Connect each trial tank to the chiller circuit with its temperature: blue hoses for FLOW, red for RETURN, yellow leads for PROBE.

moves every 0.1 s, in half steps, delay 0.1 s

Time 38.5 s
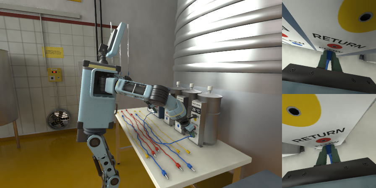C510 R603618484553582520537500407015e530530425 L549618621553582520536500407015e462528636

R496500498 L496500498
R496500498500500500500
hold
L494500497
hold
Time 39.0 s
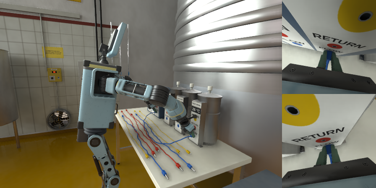C510 R603618484553582521536500407015e529530424 L549618621553582521536500407015e462528636

R494500497500500502510 L494500495500498500510
R494500497500500502509 L494500495500500502509
L494498495500500502500
L500496502
R500496500 L498498502
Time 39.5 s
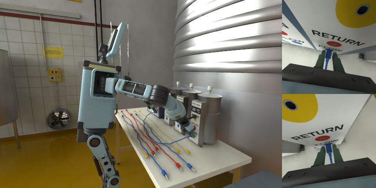C510 R602618483553582521536500407024e529530424 L548618621553583521536500407024e461528636

R490484497 L490486499
R479468492500502500500 L476468497500498500500
R465456486500512500500 L455450503500492498500
R456454483500524500500 L436444517500484500500
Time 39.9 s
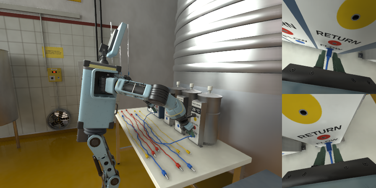C510 R600614483553582520536500407024e528528421 L545615621552583521537500407024e459526638

R456458483500530500500 L428452532500474500500
R456470483500534500500 L429468543500468500500e452476531
R456478481500534500500 L433480545500466500500
R456480483498534500500e497490492 L437484545500464500500
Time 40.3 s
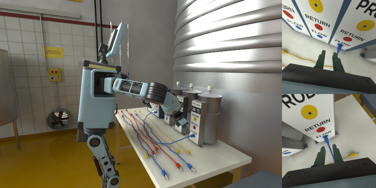C510 R590606479556582509515500401024e525525414 L530605627548582530553500415024e448520646

R456484483498534500500 L436488547500464500500
R455490485500534500500 L439492546500466500500
R454494483500534502500 L441496544500466500500
R454496483500534502500 L443496544500466502500
